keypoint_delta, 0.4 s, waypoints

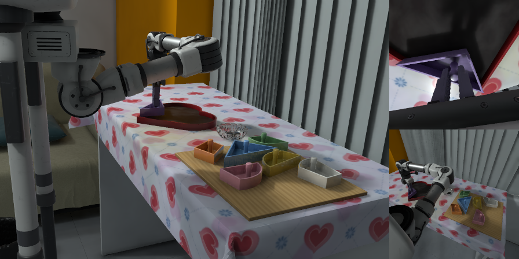R -128 392 1518, -2 100 0, 25 0 -97, 15. Base. Camera 456, 1 31 95, 100 -4 0

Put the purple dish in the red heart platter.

R497508500503501494499501508
